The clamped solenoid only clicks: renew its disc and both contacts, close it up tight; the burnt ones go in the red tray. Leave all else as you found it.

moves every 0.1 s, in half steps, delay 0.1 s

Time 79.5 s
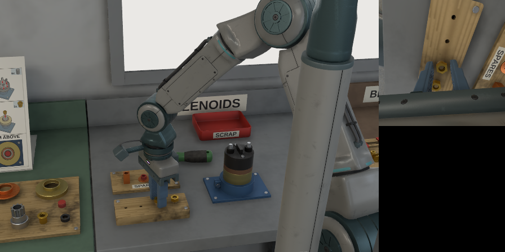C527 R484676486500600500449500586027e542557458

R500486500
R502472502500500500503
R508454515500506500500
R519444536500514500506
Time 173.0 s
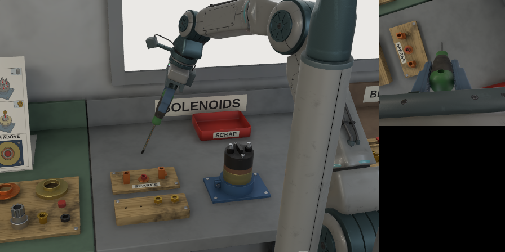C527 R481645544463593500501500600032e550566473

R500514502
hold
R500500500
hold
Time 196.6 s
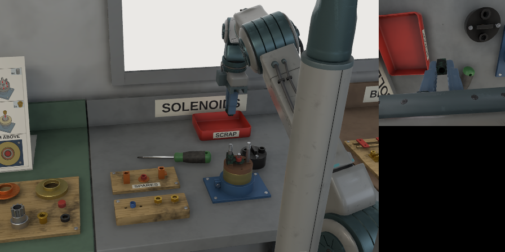C527 R529656570499600507520507402015e537577478

R486554595506498501500
R486554583
R490540558504500501500
R495526535
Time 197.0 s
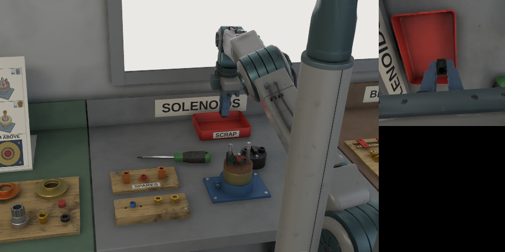C527 R527666584498600509521509403015e540599492

R498510516
R499504508502500502500
hold
R500500500
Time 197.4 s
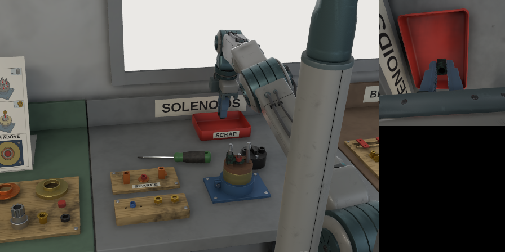C527 R527667587497599511520511403015e541602494

hold
hold
hold
R498510500
R496526501
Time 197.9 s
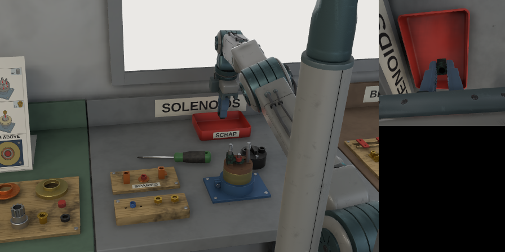C527 R527667587497599511520511403015e541602494

R494546501
R494554503502500500500
R496546503
R498530500
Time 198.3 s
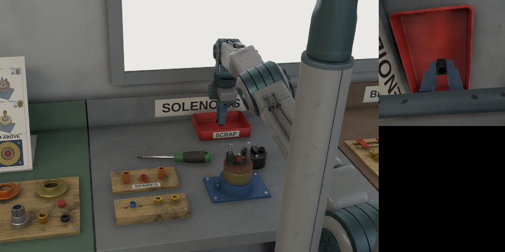C527 R526676587497599511520512403015e540606494

R500512500
hold
hold
R502500500500500500510
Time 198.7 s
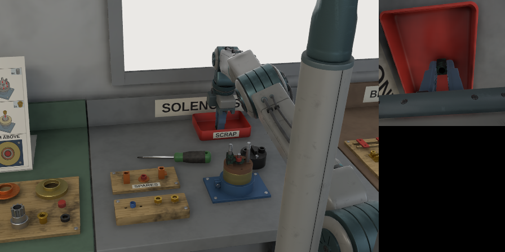C527 R525679587497599512520512403015e540606494

R502500500500500500509
hold
hold
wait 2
R500486500
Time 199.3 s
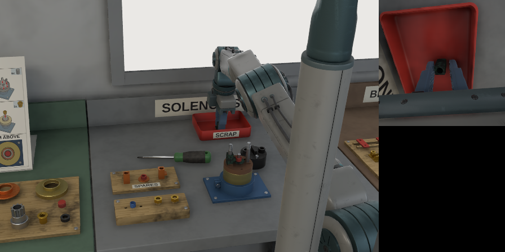C527 R526679587497599512520512403024e540606494

R500470500
R499444496
R500426488498500500500
R501412465496500499500
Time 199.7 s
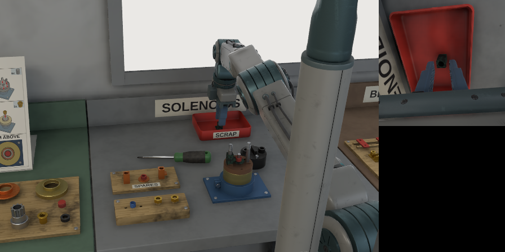C527 R526667585497599511520511403024e540601493

R501412441496500499500
R500422417496500499500
R500436403496500499500
R503452396494500499500e481398414
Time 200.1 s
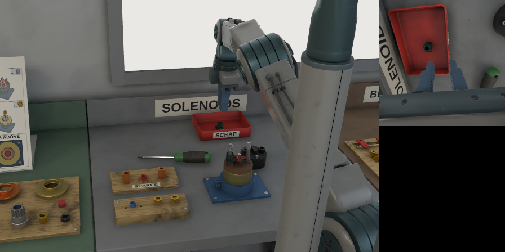C527 R526653569498600508520508402024e537580480

R502462393494500499500
R502470389494500499500
R501476387
R503482386496500499500
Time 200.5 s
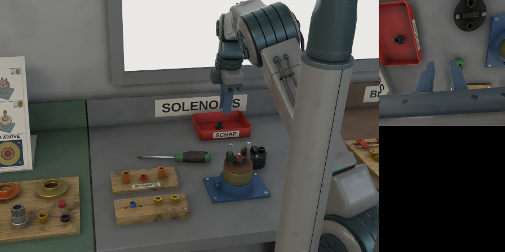C527 R526647549498600506520506402024e536563463

R501486385493500497500
R501492385
R501498387494500499500
R502502393494500499500
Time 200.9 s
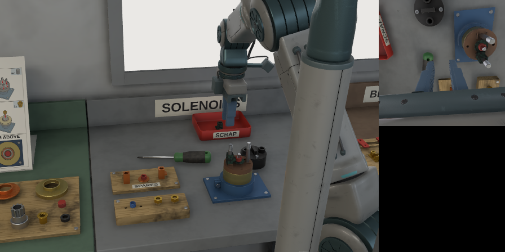C527 R526646523499600502521502402024e540551446

R502506407
R500506433496500499500
R502504459
R501502482
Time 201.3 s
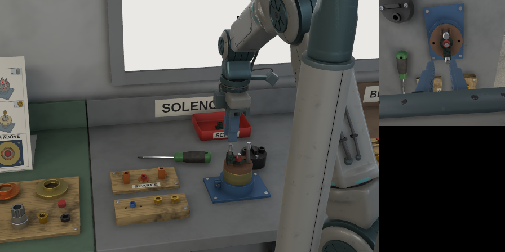C527 R527646512500600500521500402024e544546436

R501502490
hold
hold
hold
R500510500
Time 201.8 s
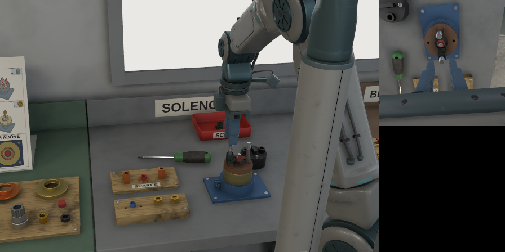C527 R527647510500600500521500402024e544545436

R502522500
R502534500
R500538500
R500540500
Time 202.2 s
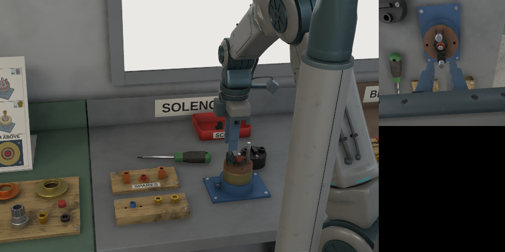C527 R527653510500600500521500402024e543547438

R500540500
R500536500
R500528500
R500516502
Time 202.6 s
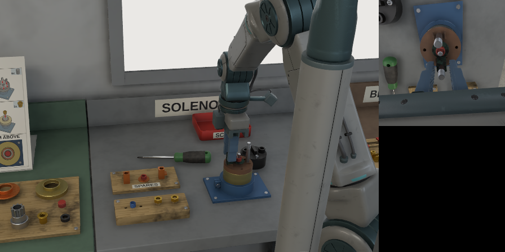C527 R527660510500600500521500402024e540549441

hold
hold
R500500500500502500476
hold
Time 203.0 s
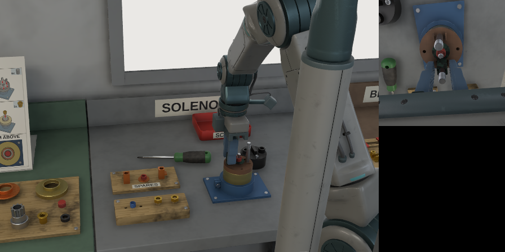C527 R527660511500600500520500402020e540549442

R500500500500500500500
hold
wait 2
R500486500
R500472500
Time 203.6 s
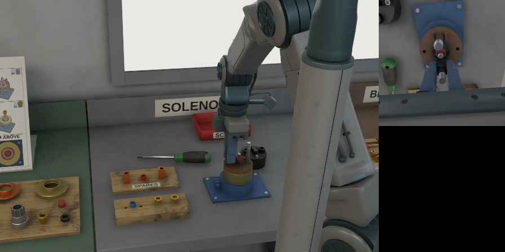C527 R527660511500600500520500402015e540549441

R500454500
R502444500
R500436498
R500438500
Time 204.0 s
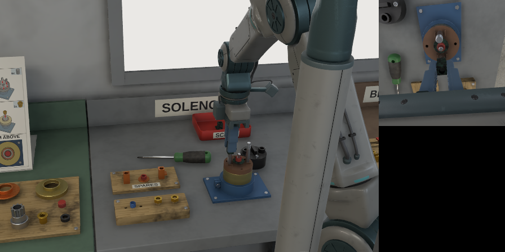C527 R527649510500600500520500402015e544546437

R499442504
R500452514
R496468539502500500500
R490490566502500502500
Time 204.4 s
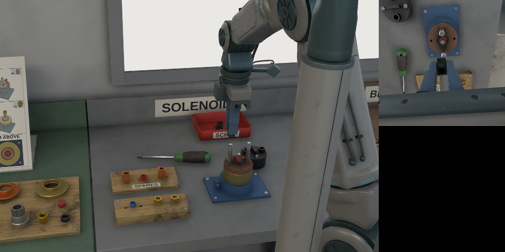C527 R526639514500600500520500402015e545545436

R485510593504500501500
R483520608504500501500
R484526612506500501500e454556584
R482532612507500503500e462562584
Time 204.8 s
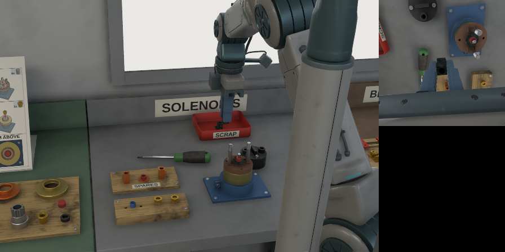C527 R523643536499600503520503402015e537554451

R484538610507500503500
R484540610507500503500
R484544610506500501500
R483546608506500501500
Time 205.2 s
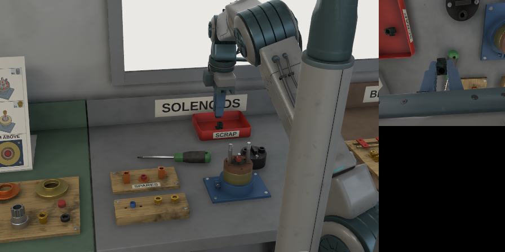C527 R520650555498600506520506402015e533569468

R483552606507500503500
R485554603508500503500
R486554595
R488552583506500501500
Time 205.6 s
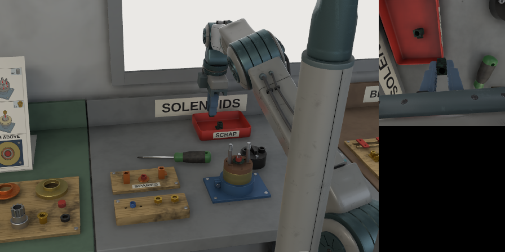C527 R517661576497599510520510403015e533589485

R492540558
R495524535504500501500
R496510517
R497504508
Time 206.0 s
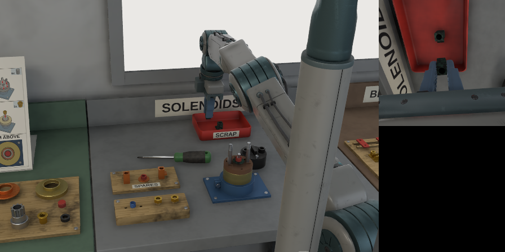C527 R516667584497599512520512403015e536602492

hold
R500500500
hold
hold
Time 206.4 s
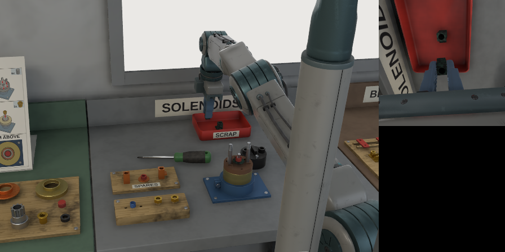C527 R516667585497599512520513403015e536603492

hold
R502512500
R504526501
R504544501
R507552503
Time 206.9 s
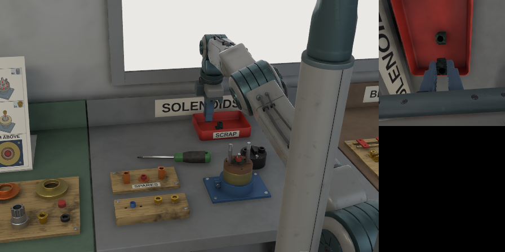C527 R516672585497599512520512403015e536604492

R504546501
R504532501
R500512500
hold
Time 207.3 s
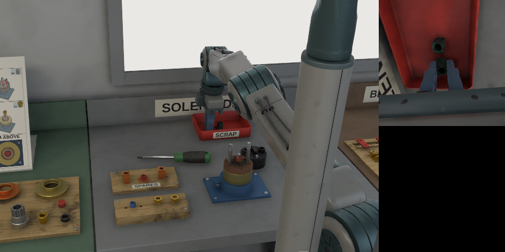C527 R517679585497599512520512403015e536606493

hold
hold
R502500500500500500510
R502500500500500500509
hold
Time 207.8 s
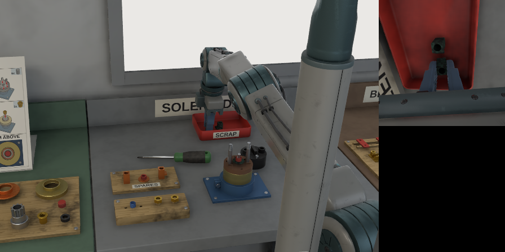C527 R517679585497599512520513403025e536606493

hold
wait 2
R500488500
R500472500
R501444496
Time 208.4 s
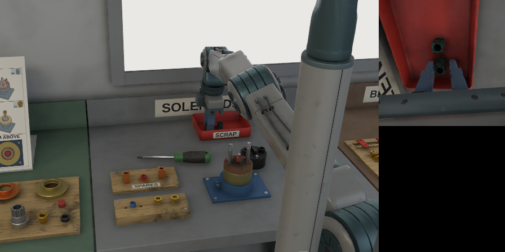C527 R517677585497599512520512403024e536605493

R503426490498500500500
R507412467
R512414446496500499500
R517422421496500499500
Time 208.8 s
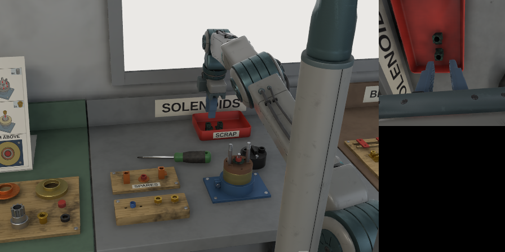C527 R518661579497599511520511403024e535592487

R519438410493500497500
R522450400494500499500e490398419
R521460396494500499500
R522468392494500499500
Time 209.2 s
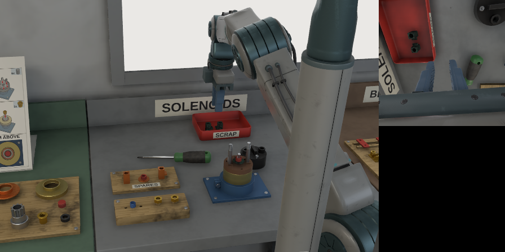C527 R522650560497600507520508402024e534571471

R524476391493500497500
R524482389
R524486389493500497500
R524492389
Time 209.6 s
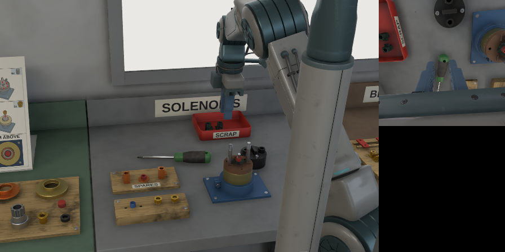C527 R527646538499600504520504402024e537556454

R524498391493500497500
R521502396494500499500
R519504408494500499500
R515506435
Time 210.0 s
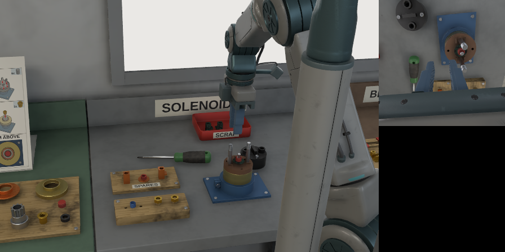C527 R531646517499600501520501402024e544547440

R508504460498500498500
R503502481
R503502492
hold
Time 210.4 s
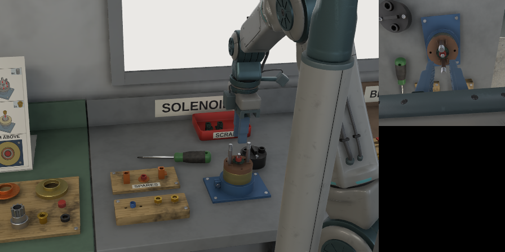C527 R532647512500600500520500402024e546545436

hold
hold
R500508500
R500518500
R500538500
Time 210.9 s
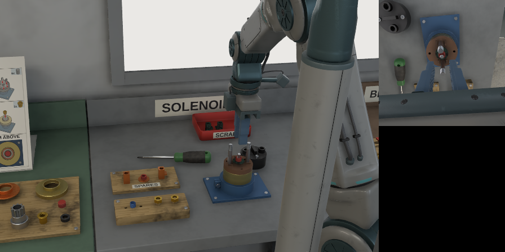C527 R532648512500600500520500402024e546545437

R500550500
R500554500
R500544500
R500534500
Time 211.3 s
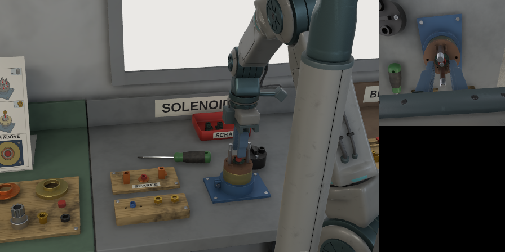C527 R532658512500600499520499402024e542548441

R500524500
R500514500
hold
hold
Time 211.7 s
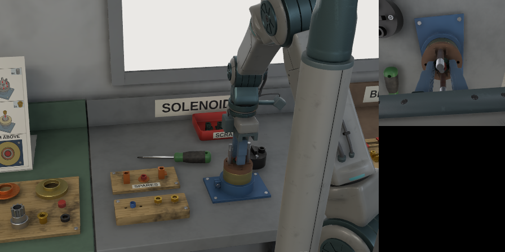C527 R532661512500600500520500402024e541549443

R500500500500500500476
hold
hold
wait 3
R500488500
